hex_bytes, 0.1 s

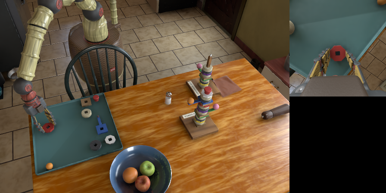R -514 1095 804, 15 98 -9, -53 1 -85, 57. Base. Camera 1130, 1 73 68, 100 -1 0

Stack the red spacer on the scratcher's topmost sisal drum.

8397EA72480480080FA3C800800800
